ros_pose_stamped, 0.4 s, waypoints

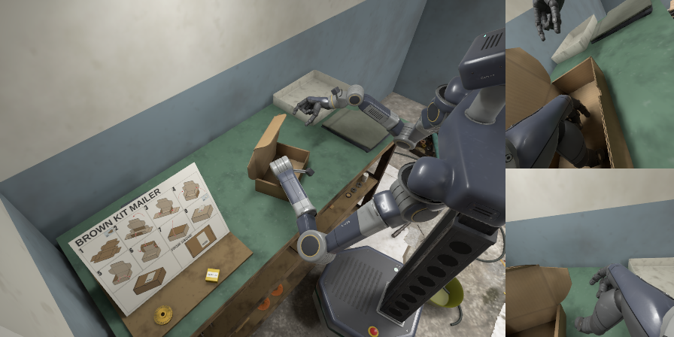R 578 -174 1001, 34 63 -70, 92 -37 11, 44, tips 15 7 125, 15 88 125, 6 43 74, -10 40 66, -22 39 59. L 514 61 847, 0 -1 -100, -42 91 -1, 44, tips 15 -6 124, 15 -85 125, 7 -44 73, -10 -40 65, -21 -39 58. Base. Camera 159 822 1840, 38 -56 -74, -83 -55 -1
right_pose: {position: {x: 0.5780, y: -0.1743, z: 1.0008}, orientation: {x: -0.752, y: -0.535, z: -0.346, w: 0.173}}
right_gripper: {position: 0.0438}
right_thumb: {thumb_x: 0.0148, thumb_y: 0.0067, thumb_z: 0.1245}
right_index: {index_x: 0.0149, index_y: 0.0876, index_z: 0.1252}
right_middle: {middle_x: 0.0060, middle_y: 0.0434, middle_z: 0.0743}
right_ring: {ring_x: -0.0099, ring_y: 0.0404, ring_z: 0.0661}
right_little: {little_x: -0.0217, little_y: 0.0393, little_z: 0.0591}
left_pose: {position: {x: 0.5137, y: 0.0606, z: 0.8465}, orientation: {x: 0.215, y: -0.977, z: 0.003, w: 0.001}}
left_gripper: {position: 0.0435}
left_thumb: {thumb_x: 0.0147, thumb_y: -0.0059, thumb_z: 0.1239}
left_index: {index_x: 0.0149, index_y: -0.0850, index_z: 0.1248}
left_middle: {middle_x: 0.0065, middle_y: -0.0439, middle_z: 0.0729}
left_ring: {ring_x: -0.0096, ring_y: -0.0402, ring_z: 0.0647}
left_little: {little_x: -0.0213, little_y: -0.0388, little_z: 0.0584}
base: {forward: 0.0000, left: 0.0000, turn_left: 0.000}

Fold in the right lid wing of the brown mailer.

right_pose: {position: {x: 0.6689, y: -0.1821, z: 0.9865}, orientation: {x: -0.785, y: -0.413, z: -0.416, w: 0.199}}
right_gripper: {position: 0.0440}
right_thumb: {thumb_x: 0.0149, thumb_y: 0.0066, thumb_z: 0.1245}
right_index: {index_x: 0.0150, index_y: 0.0878, index_z: 0.1252}
right_middle: {middle_x: 0.0060, middle_y: 0.0434, middle_z: 0.0744}
right_ring: {ring_x: -0.0099, ring_y: 0.0404, ring_z: 0.0662}
right_little: {little_x: -0.0214, little_y: 0.0394, little_z: 0.0586}
left_pose: {position: {x: 0.5126, y: 0.0628, z: 0.8321}, orientation: {x: 0.214, y: -0.977, z: 0.000, w: 0.004}}
left_gripper: {position: 0.0432}
left_thumb: {thumb_x: 0.0148, thumb_y: -0.0078, thumb_z: 0.1248}
left_index: {index_x: 0.0149, index_y: -0.0862, index_z: 0.1252}
left_middle: {middle_x: 0.0065, middle_y: -0.0439, middle_z: 0.0730}
left_ring: {ring_x: -0.0096, ring_y: -0.0403, ring_z: 0.0649}
left_little: {little_x: -0.0210, little_y: -0.0388, little_z: 0.0585}
